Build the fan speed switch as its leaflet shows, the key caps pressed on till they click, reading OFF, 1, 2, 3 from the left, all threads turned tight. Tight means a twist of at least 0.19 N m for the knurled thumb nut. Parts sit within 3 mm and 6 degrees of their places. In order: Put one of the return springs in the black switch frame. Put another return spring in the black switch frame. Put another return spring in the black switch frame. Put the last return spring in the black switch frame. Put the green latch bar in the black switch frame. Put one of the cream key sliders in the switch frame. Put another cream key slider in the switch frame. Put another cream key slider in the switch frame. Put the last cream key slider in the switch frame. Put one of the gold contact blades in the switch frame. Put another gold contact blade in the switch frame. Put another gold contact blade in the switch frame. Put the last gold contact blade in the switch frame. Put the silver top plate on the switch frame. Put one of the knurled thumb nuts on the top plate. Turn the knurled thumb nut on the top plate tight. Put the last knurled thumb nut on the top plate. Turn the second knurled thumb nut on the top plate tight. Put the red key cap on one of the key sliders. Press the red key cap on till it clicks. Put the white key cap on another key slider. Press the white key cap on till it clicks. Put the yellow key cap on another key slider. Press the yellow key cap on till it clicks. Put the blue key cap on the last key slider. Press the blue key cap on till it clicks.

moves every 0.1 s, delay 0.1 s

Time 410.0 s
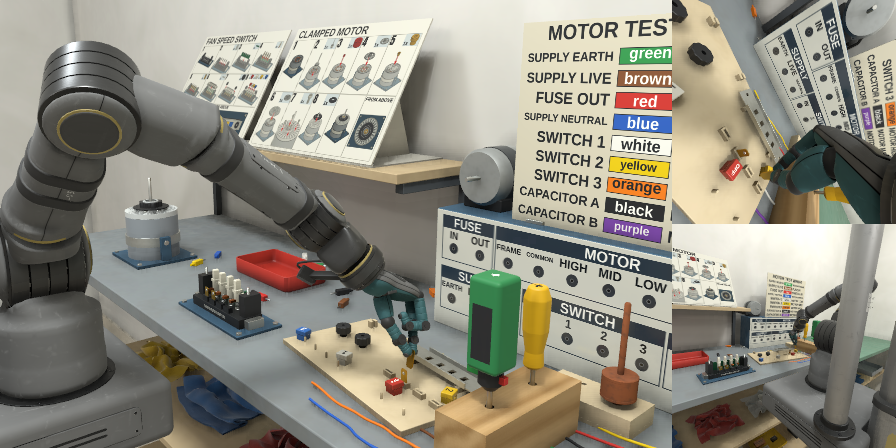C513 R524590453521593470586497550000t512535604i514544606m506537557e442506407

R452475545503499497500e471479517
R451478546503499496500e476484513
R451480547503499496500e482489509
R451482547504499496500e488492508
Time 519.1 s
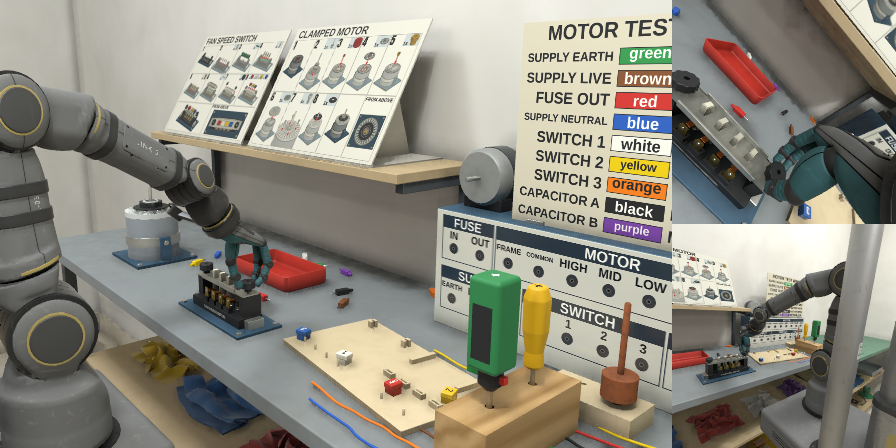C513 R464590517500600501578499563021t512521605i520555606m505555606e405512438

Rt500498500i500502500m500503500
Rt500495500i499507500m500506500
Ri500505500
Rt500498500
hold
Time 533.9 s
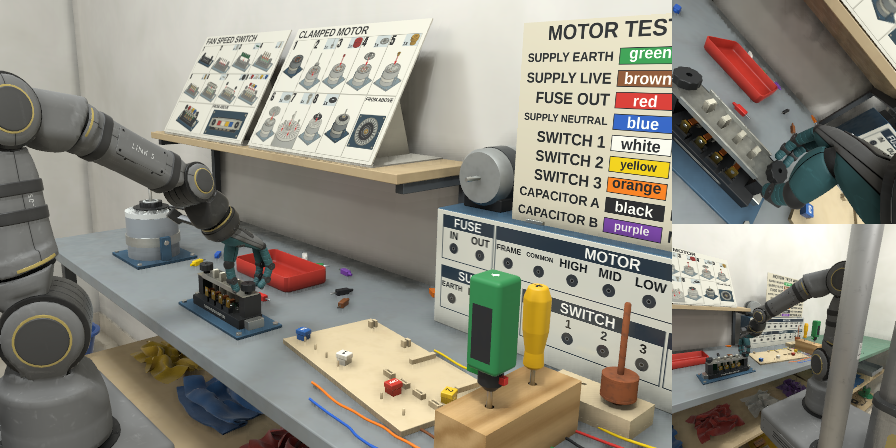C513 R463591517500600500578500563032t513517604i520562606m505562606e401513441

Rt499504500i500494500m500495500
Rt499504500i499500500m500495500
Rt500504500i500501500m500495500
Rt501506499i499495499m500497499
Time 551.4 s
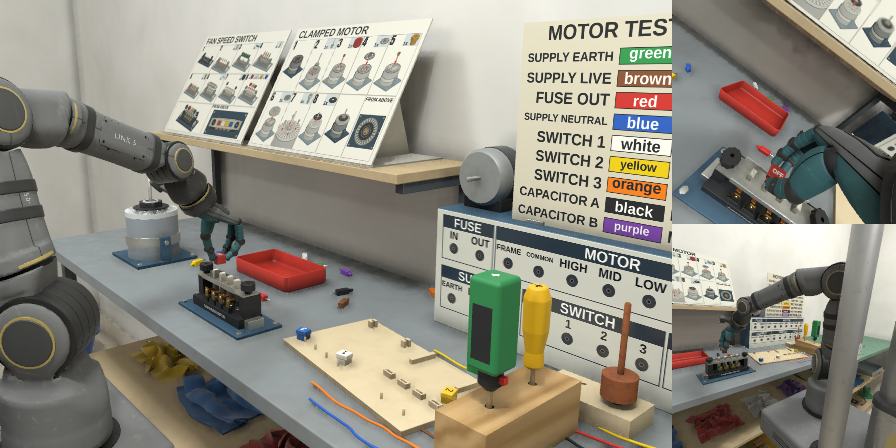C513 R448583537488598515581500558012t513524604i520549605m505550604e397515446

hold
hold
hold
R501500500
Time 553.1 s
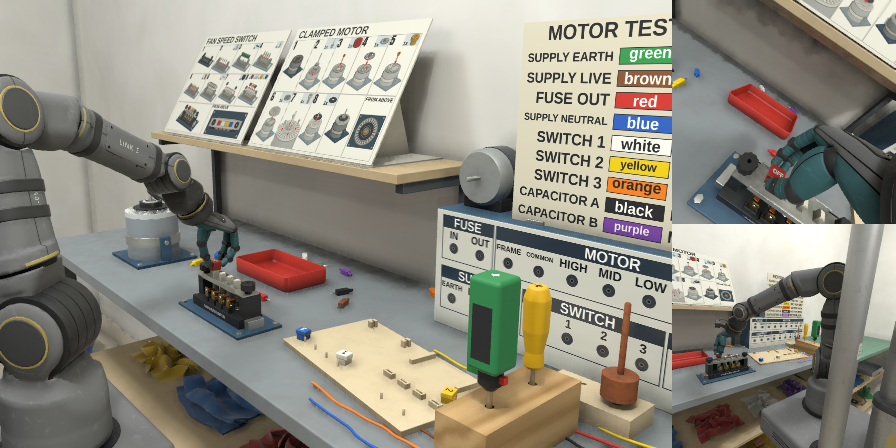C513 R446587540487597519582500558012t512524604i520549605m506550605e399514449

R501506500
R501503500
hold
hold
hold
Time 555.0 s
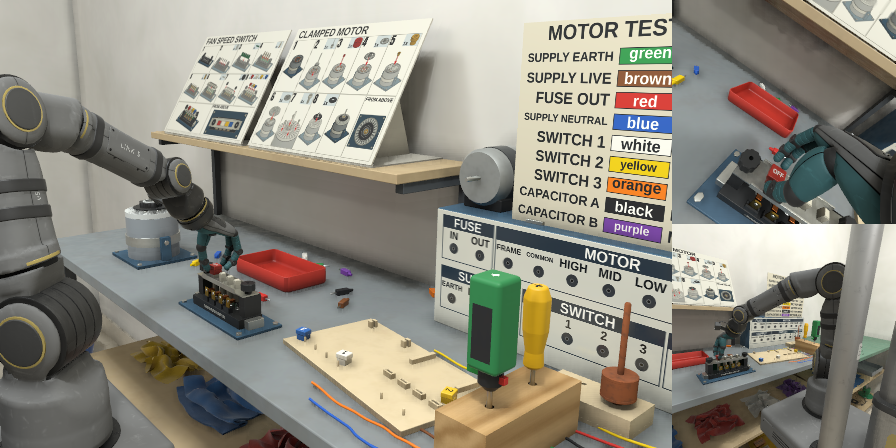C513 R446589540487597519582500557024t513521604i520557605m505558606e399514449

R508490509486495489500e492505520
R508496509485495489500
R506504507488496491500
R504509504
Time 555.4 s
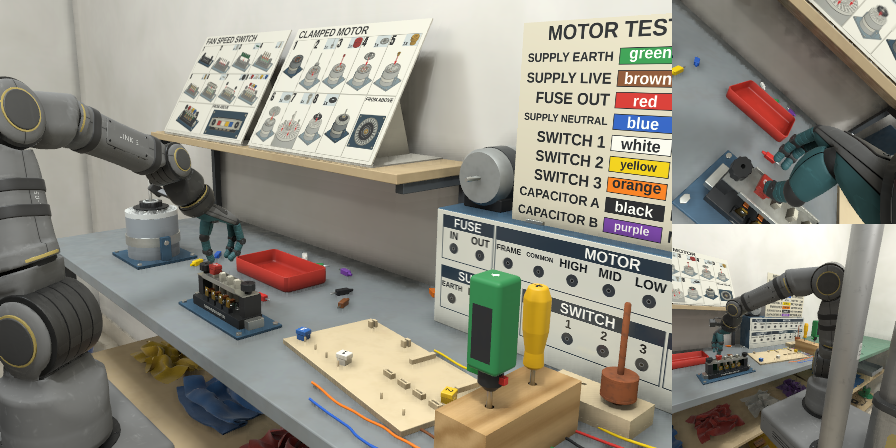C513 R448585542495600507579499561024t513521604i520557605m505558606e397516454

R503511502
R502511500
R502512499
hold
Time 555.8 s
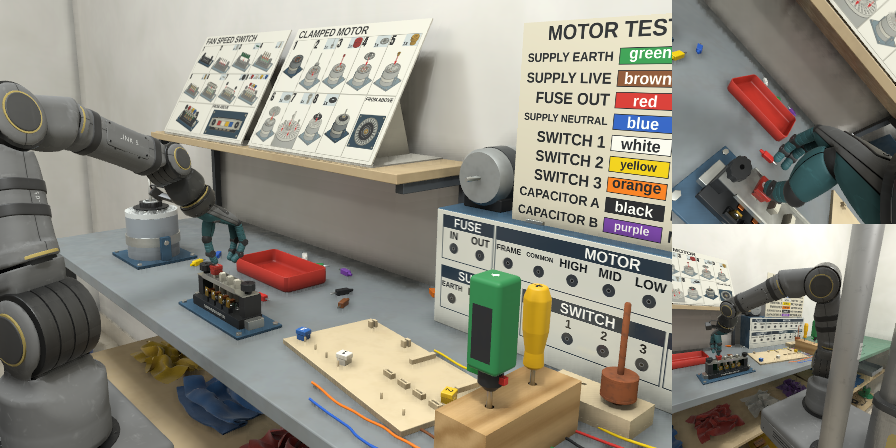C513 R449587543500600501578500563024t513520604i520557605m505558606e396517458

R501508499
R501503499t500501501
R501498499
R502493500
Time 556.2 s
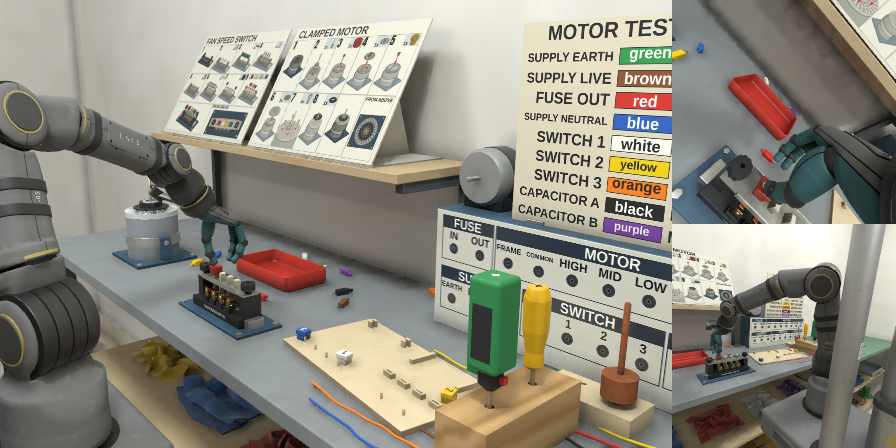C513 R449587543499600500578501563024t513521604i520557605m505558606e396517458

R501491500
R501491500
hold
hold
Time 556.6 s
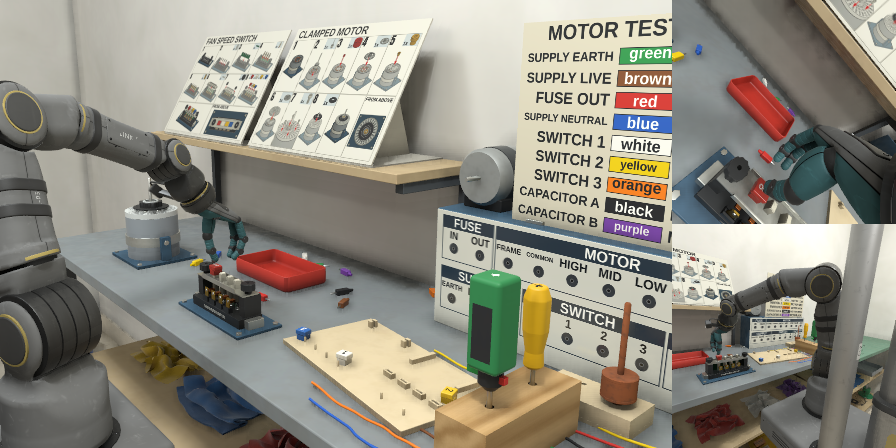C513 R449585543500600500578500563023t513521605i520557605m505558606e396517457

hold
hold
R505498495t500499500i499502500m500501500
R511496489499499501500
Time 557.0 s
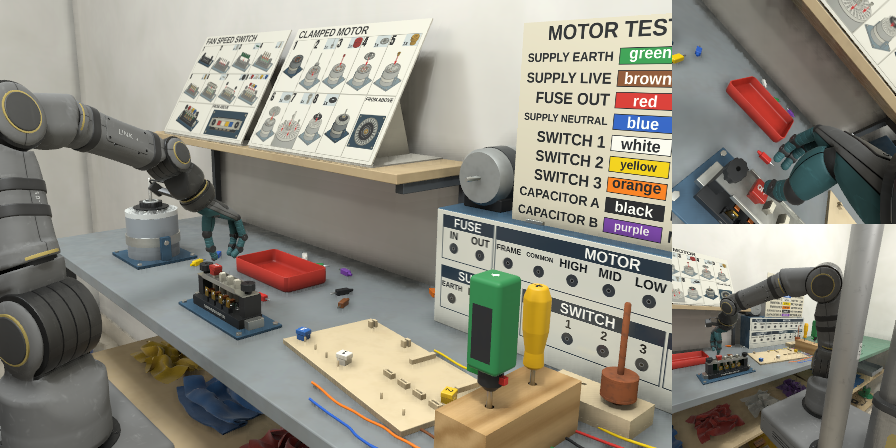C513 R449584543500600501578500563023t513521605i520557605m505558606e396517456

R521496476499497501500i500501500
R531499464499496501500
R540504453499495501500
R546507447498494502500
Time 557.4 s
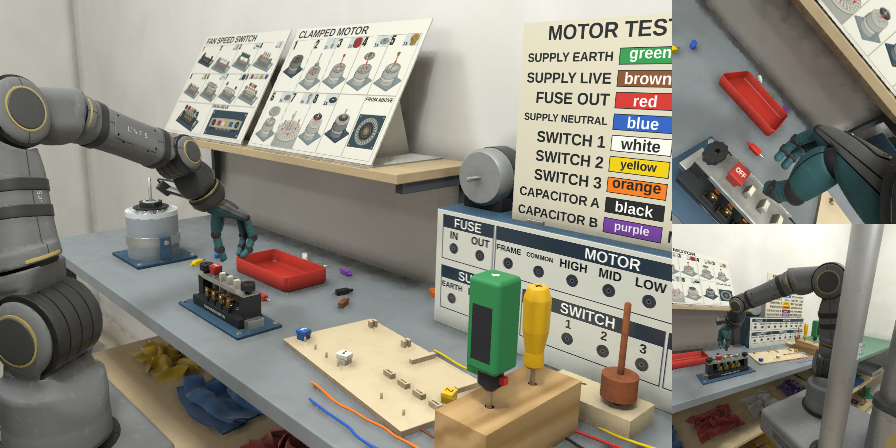C513 R456583535500600500576500565025t513521605i520559605m505558606e400515452

R549509444498494502500
R551510442498494502500
R551511441498494501500
R551512441498494501500
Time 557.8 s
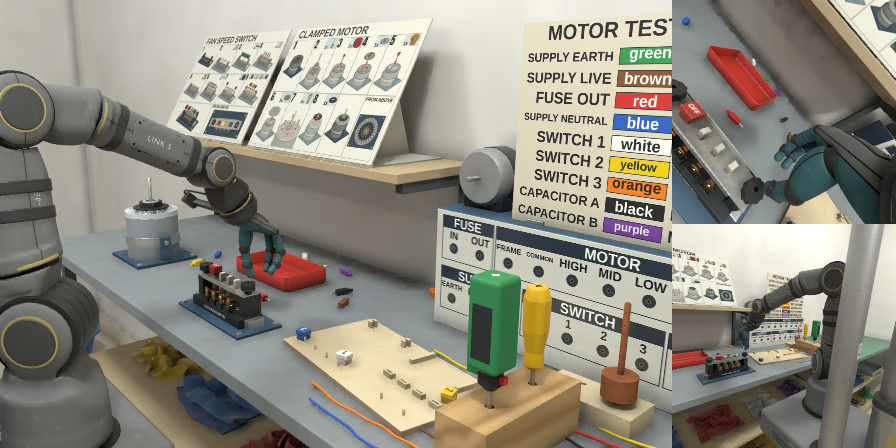C513 R470586518497600498571503570025t513520605i520559605m505558606e404513445

R551512442498494501500
R550513442498494501500
R550515442498494501500
R549516442498494501500
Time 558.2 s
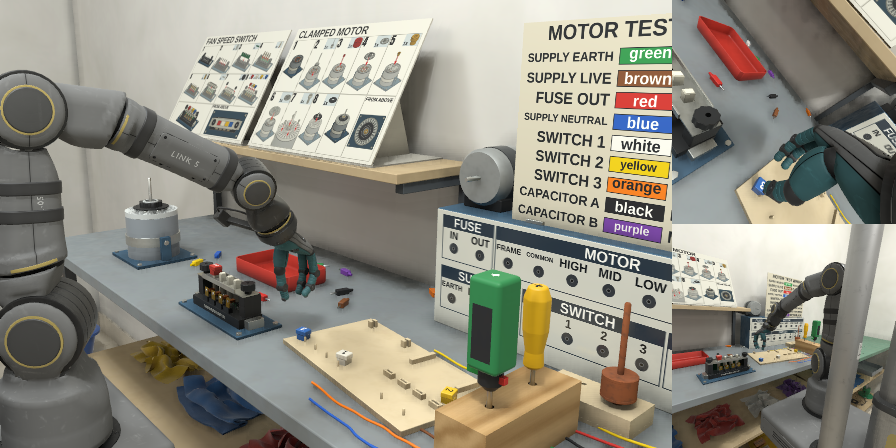C513 R486590499496600496567505574025t513520605i520559605m505558606e410512442

R547517445498494501500
R543517450498495501500
R533516461498496501500
R523514473
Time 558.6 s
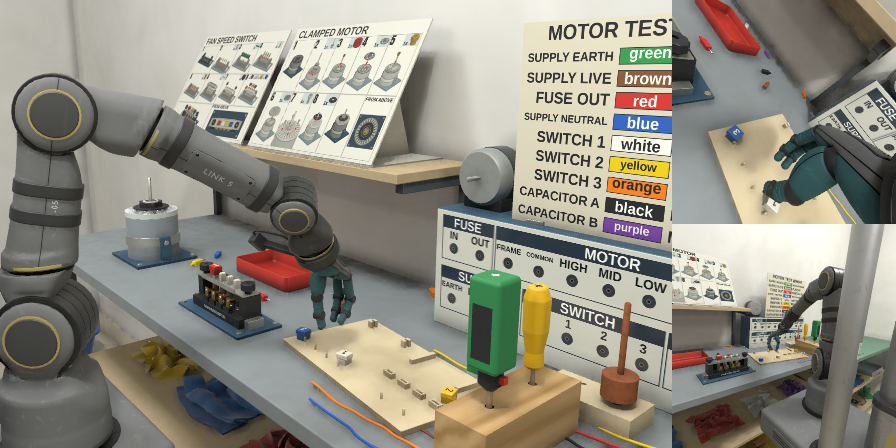C513 R500595483495600494562508578025t513520605i520559605m505558606e420513441

R513509485
R507505493
hold
hold
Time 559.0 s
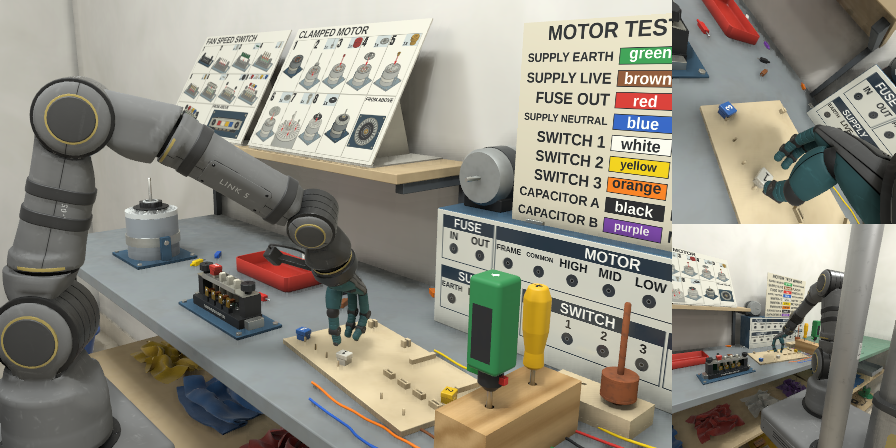C513 R505598477494600493561509579025t513520605i520559605m505558606e426514441

hold
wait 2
R499506500
R499513500
R499519500
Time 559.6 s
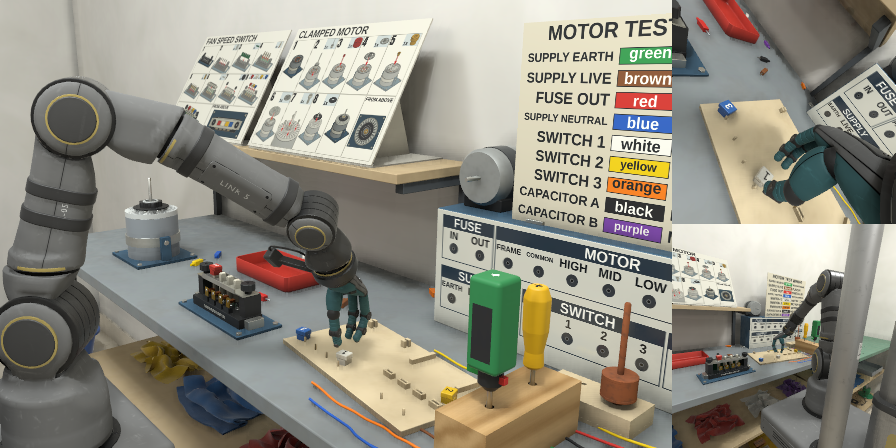C513 R505599477495600493561509579025t513520605i520559605m505558606e426514441

R500520500
R500515500
R500508499
hold
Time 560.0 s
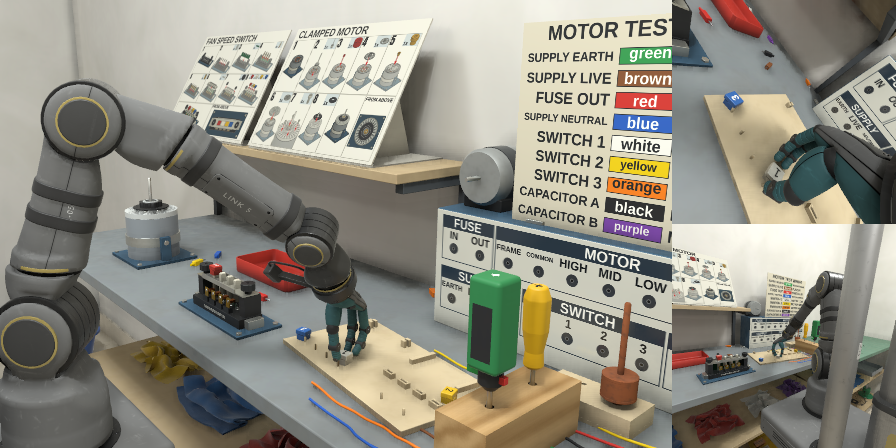C513 R505604477494600493561509579025t513520605i520559605m505558606e429514441

hold
hold
Rt500504500i500497500m500496500
Rt500506500i500494500m500494500
Rt500506500m500494500
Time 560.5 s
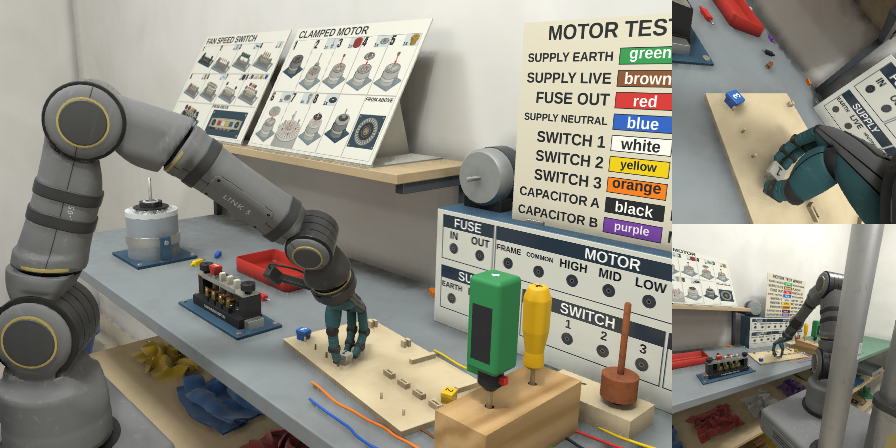C513 R505605477495600493561509579022t513522605i520557606m505556606e429514441

Rt500500499i500494500m500494500
Ri500494500m500494500
Ri500494499m500499499
Rt500505499i499499499m500498498
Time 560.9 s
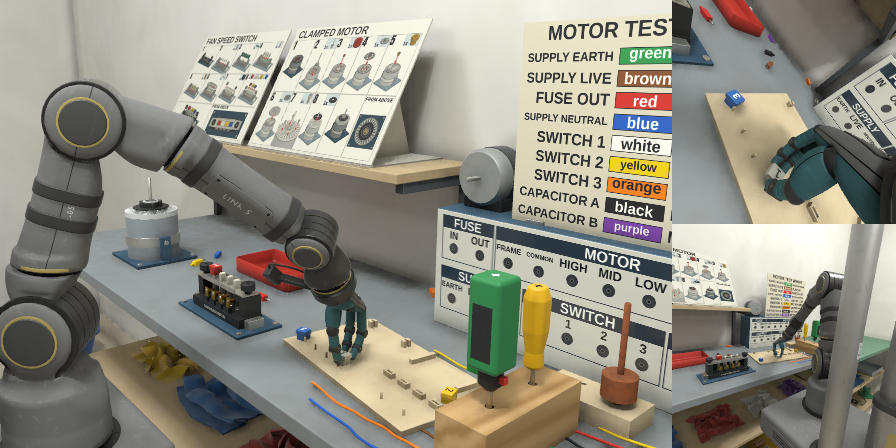C513 R505605477495600493561509579015t513522604i521550606m505550606e429514441

Rt501511498i499498499m500497498
R500500500t502516496i499496498m500494498
Ri499494498
Ri499493498m500493497
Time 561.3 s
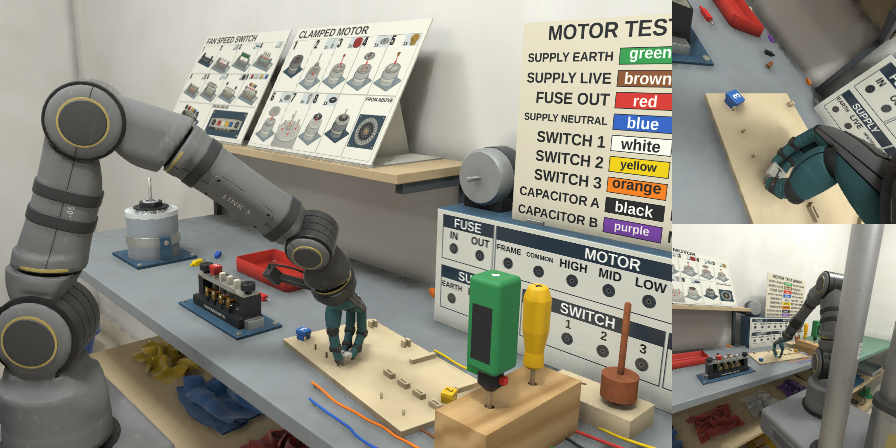C513 R504605477495600493561509579013t513525604i520551605m505550605e429514441

R499495501500498500500t501513496
R497489504501495500500
R492483510502486500500m499493497
R485479516502477500500
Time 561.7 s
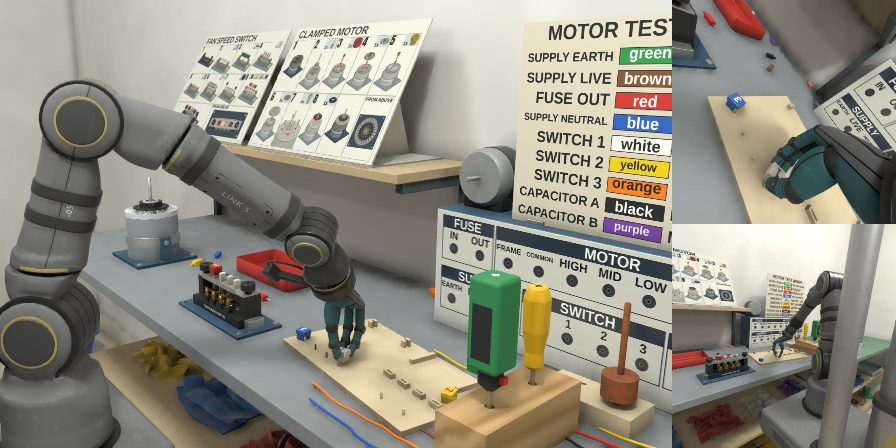C513 R504603478495600493558508581012t513525604i520550605m506550605e429514441

R479478522503468501500
R475479526503462501500
R473480529503458501500
R472482529503457501500
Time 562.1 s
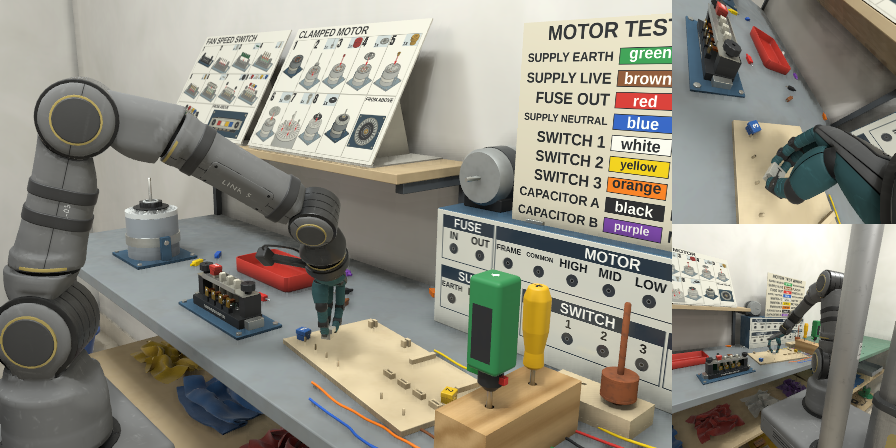C513 R497596485497600495528506596012t513525604i520550606m505550605e427514441

R471483530503456501500
R471484529503456501500e514504501
R471485530503456500500
R471486529503456500500
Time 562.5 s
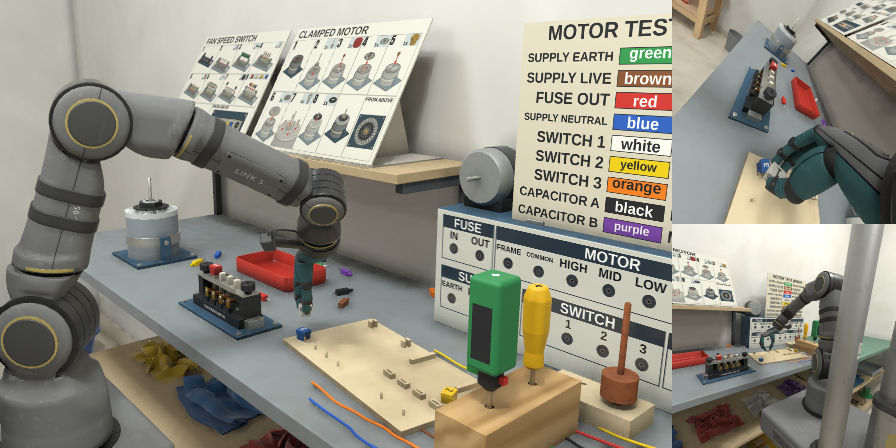C513 R488591494498600496480504598012t513525604i520550606m505550605e430515442

R471486530503456500500
R471487530502456500500
R471487530502456499500
R471488530502456499500
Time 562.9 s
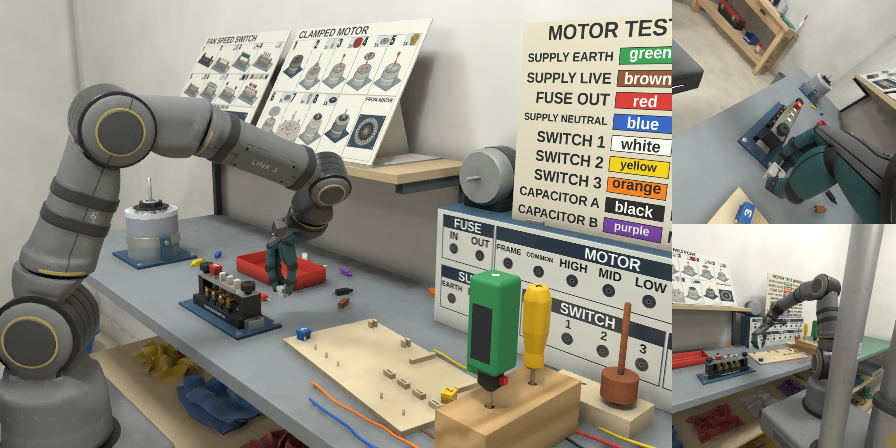C513 R479587504500600499436501577012t513525604i520550606m505550605e435517444

R471489530501456499500
R471490530501456499500
R471491530501456498500
R471492530501456498500
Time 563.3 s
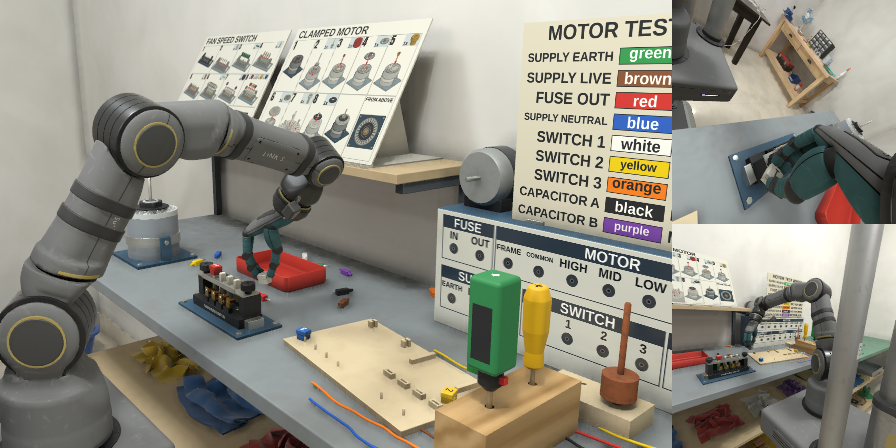C513 R470583513502600501408502538012t513525604i520550605m505550605e441520449

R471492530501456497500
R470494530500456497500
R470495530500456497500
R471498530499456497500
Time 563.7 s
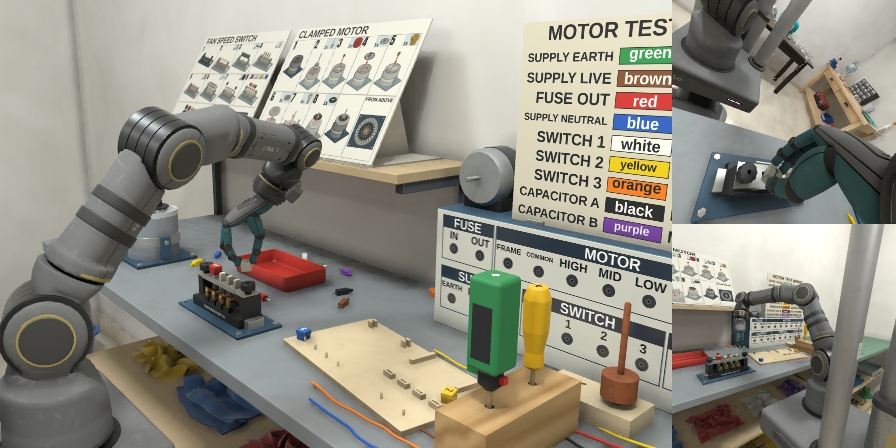C513 R460581523505600503401505490012t513525604i520550605m505550605e446525458

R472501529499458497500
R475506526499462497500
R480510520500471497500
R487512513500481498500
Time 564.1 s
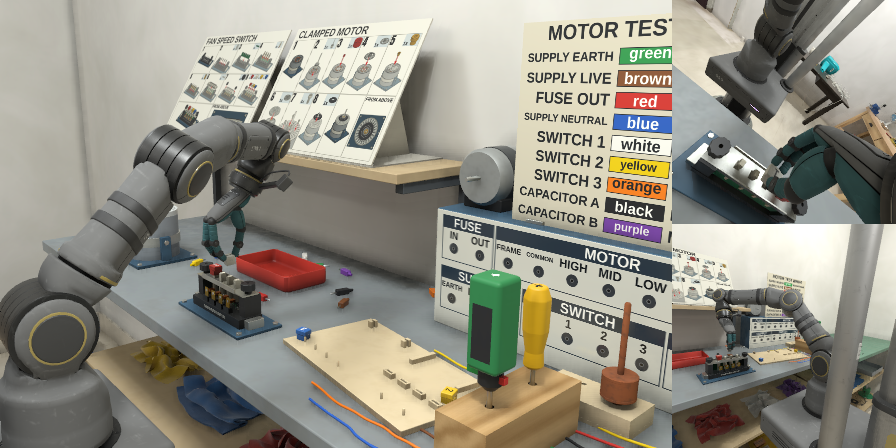C513 R452581532506600504415507448012t513525604i520550605m505550605e446532471

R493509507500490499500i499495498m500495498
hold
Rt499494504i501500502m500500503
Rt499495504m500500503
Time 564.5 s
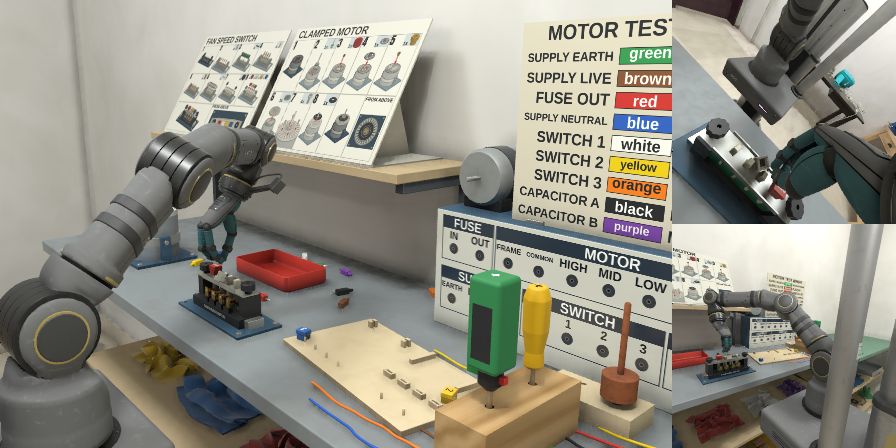C513 R449584535507600505422508438000t513536601i519544604m505543603e445535476

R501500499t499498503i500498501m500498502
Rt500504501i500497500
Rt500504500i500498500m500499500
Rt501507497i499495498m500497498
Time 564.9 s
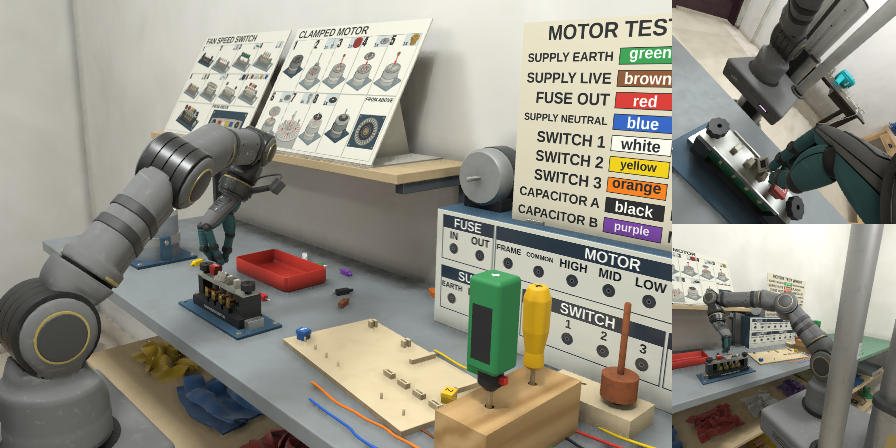C513 R449584535507600505422508438000t513533605i520543606m505542606e445535476

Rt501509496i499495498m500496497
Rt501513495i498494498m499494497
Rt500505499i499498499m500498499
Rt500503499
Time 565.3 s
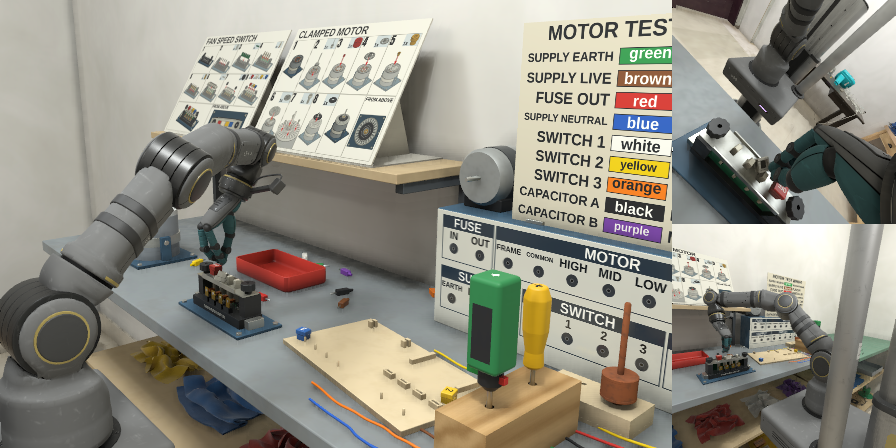C513 R449584535507600505422508438000t513537604i520542605m505541605e445535476

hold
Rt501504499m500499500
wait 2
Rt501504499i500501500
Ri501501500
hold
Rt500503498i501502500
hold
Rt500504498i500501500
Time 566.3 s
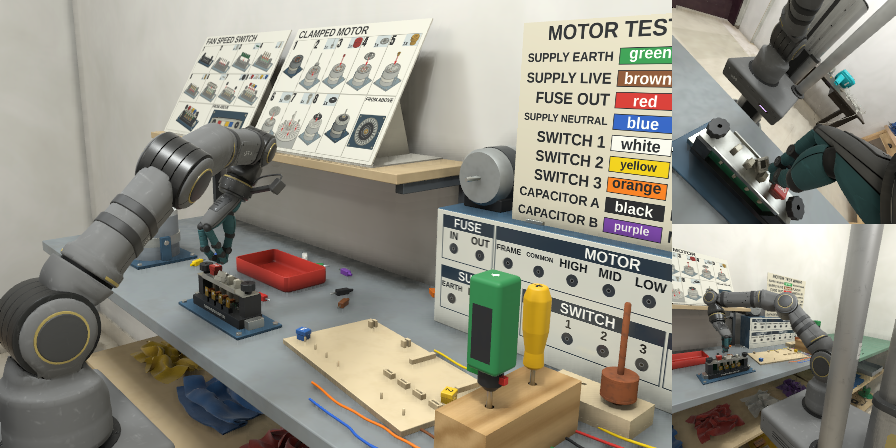C513 R449584535507600505422508438000t512534605i520539605m506541605e445535476

Rt500505499m499498499
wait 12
Rt500504498
hold
hold
Ri501503501
Rt500499500i502509502m500497497
Rt500487503i502522504m499491486
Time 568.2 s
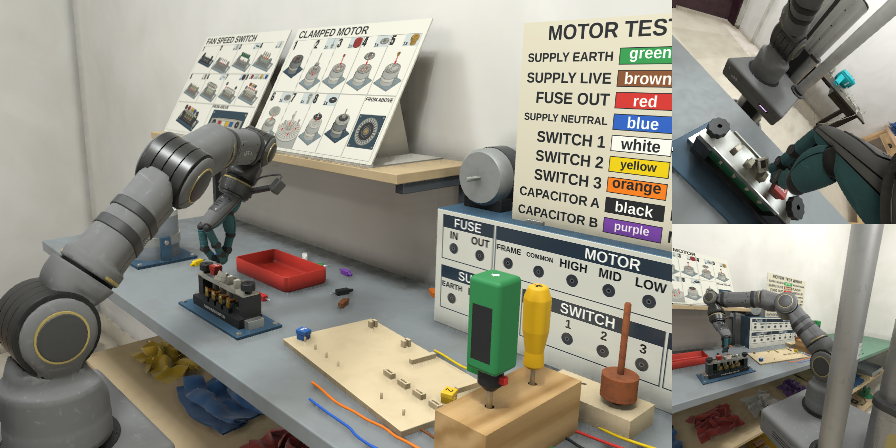C513 R449584535507600505422508438000t512534604i520540605m505541605e445535476

Rt498469502i499537502m499491471
Rt498467500i495537499m500497465
Rt501469497i492529495m501504474
Rt502480496
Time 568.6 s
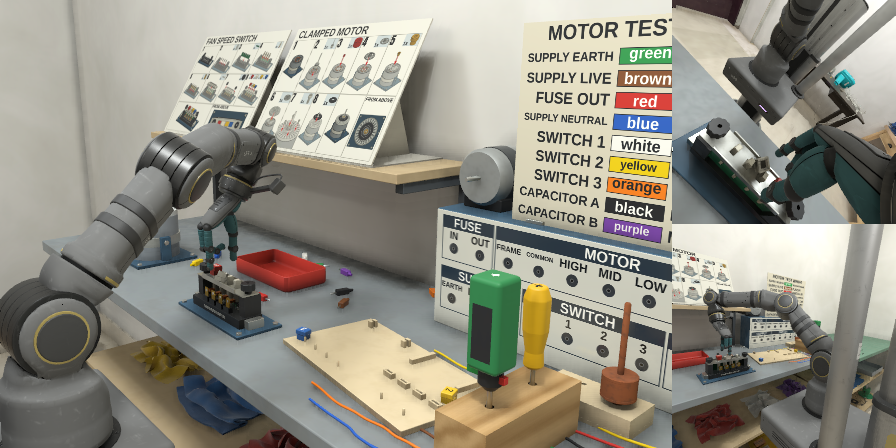C513 R449584535507600505422508438031t510509607i519574608m504531576e445535476

hold
Rt501496499m501501498
hold
hold
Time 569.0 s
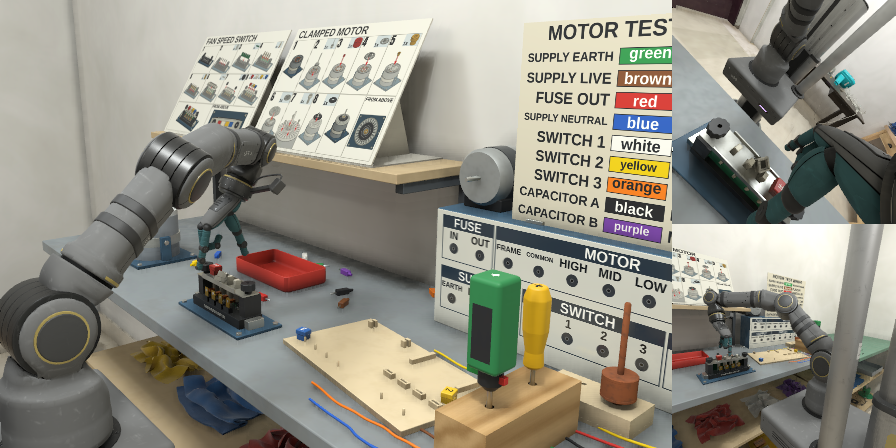C513 R449584535507600505422508438059t513489603i513586605m505536563e445535476

R501496500499503501500t500505501i499499500
R501493500499508501500t500511501i499493500
R501491500497519502500t500513501i500488500
R501490501495529503500t500513500
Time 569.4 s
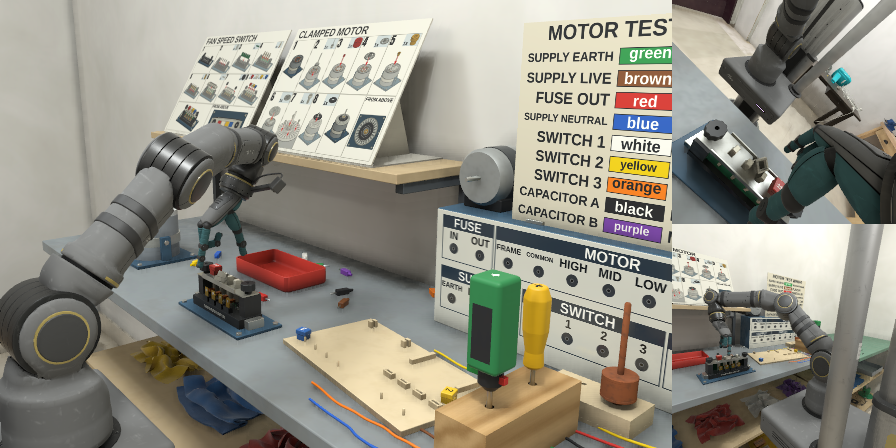C513 R449583535506600504419507441048t513497604i513580606m506536562e445535476

R502491501493539503500t500512500i500490500
R502493502491545503500t500513500i500488500
R502495502490549502500t500512500i500488500
R502496502489550500500t500510500i500488500
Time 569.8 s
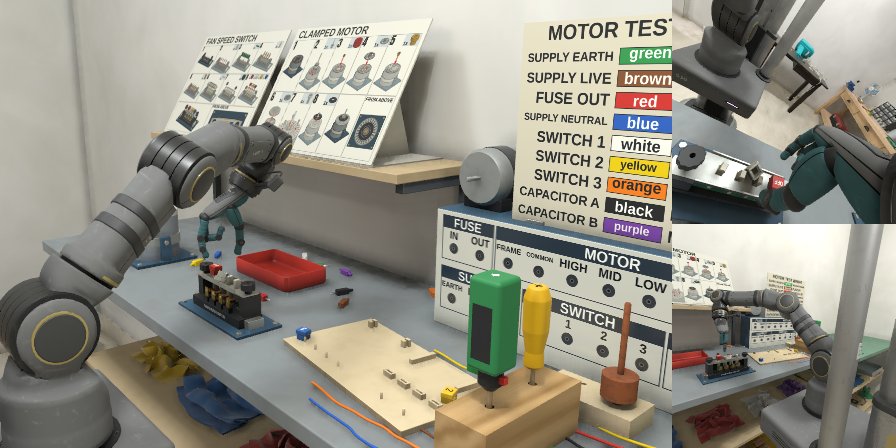C513 R449581535503600494402502479026t513512605i513566606m506536562e447534474

R502497502489550499500t500508500i500495500
R502498502488551497500t500502500i500495500
R502499501488551495500t500503500
R502500501487550494500t500503499i500495499
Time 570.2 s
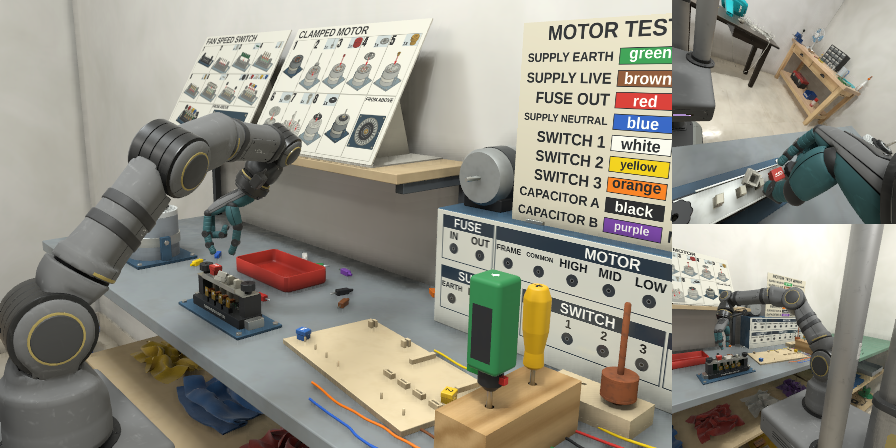C513 R450580536498598481406505533014t513520605i513557606m506536562e446530468

R503501501487549492500t501512497i502487496m500500498
R503501502486549490500t500502500i500498500m499500500
R502501502485548489500t500506499i500495499m500500499
R502501502485548487500t499496502i499507502m500500501
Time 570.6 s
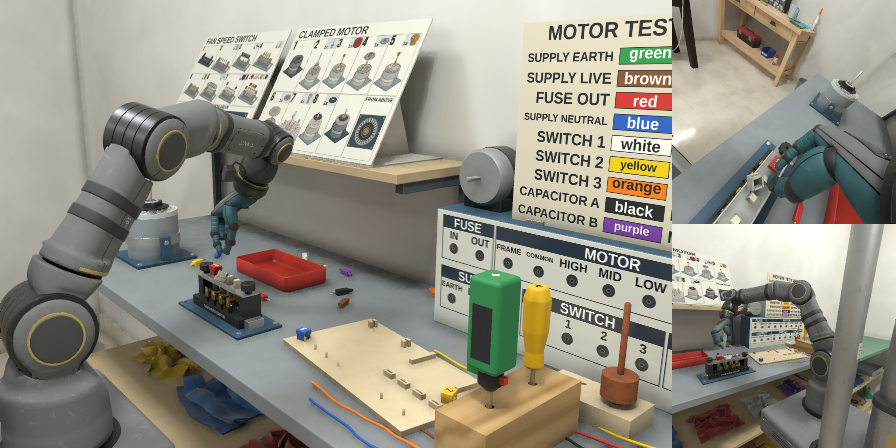C513 R450581536493594468437521575004t513527604i514550604m505536561e440524463

R502502502484547485500t499496501
R502502502484547484500
R502503502483546482500t500498500
R502503502483545481500
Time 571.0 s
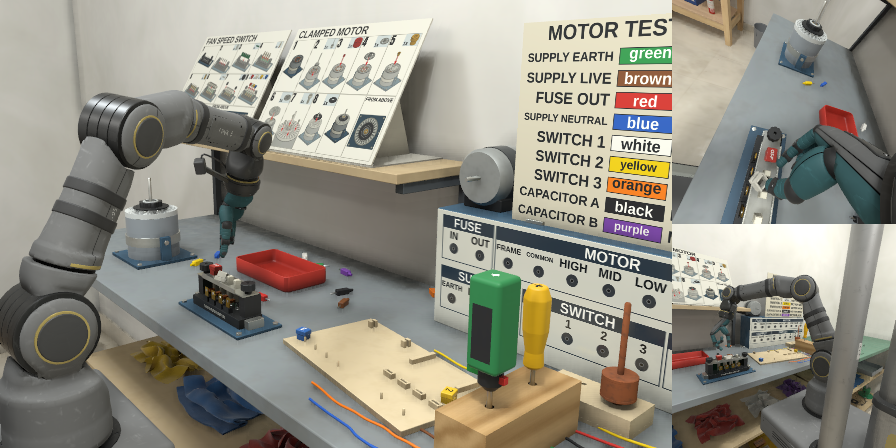C513 R450581536488589456486542589010t512523605i513555606m505536562e432520462

R502504502482544479500
R502504503481543478500
R502505503480542476500
R502505503480541475500
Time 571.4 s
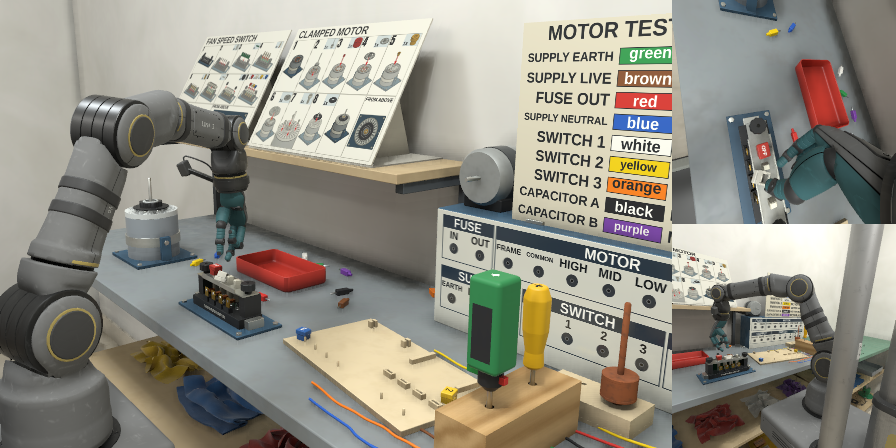C513 R451582536483582445537557573010t513523604i513555606m505536562e428520466

R502506502479540473500
R502507502479539472500
R501508502479535472500
R501509501481531474500
